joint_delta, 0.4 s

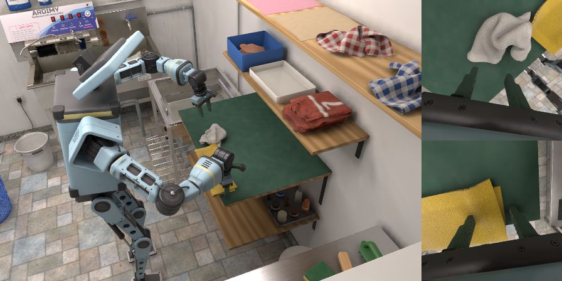R joints 62 47 -60 90 -111 88 36, 482 -303 902, 1 8 -100, -1 -100 -8, 64. L joints 99 27 -93 86 84 -83 -2, 534 132 1034, 14 -1 -99, -87 -48 -12, 49. Torso joints 512. Base. Camera 152 -1346 2092, 20 74 -64, 95 -30 -5

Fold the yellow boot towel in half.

R498499499497497496499501 L500500500500500500500500 B500500500
